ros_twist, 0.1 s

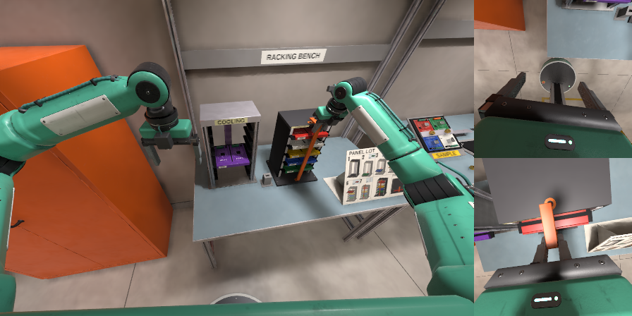R 738 -384 1138, 33 5 -94, 14 -99 0, 20. L 475 158 1211, 0 0 -100, 0 -100 0, 110. Base. Camera 139 -4 1527, 73 -2 -68, -3 -100 0

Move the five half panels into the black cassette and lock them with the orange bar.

right_twist: {linear: {x: 0.002, y: -0.009, z: -0.003}, angular: {x: 0.00, y: 0.00, z: 0.00}}
right_gripper: {position: 0.000}
left_twist: {linear: {x: 0.000, y: 0.000, z: 0.000}, angular: {x: 0.00, y: 0.00, z: 0.00}}
left_gripper: {position: 0.110}
cmd_vel: {linear: {x: 0.000, y: 0.000}, angular: {z: 0.00}}
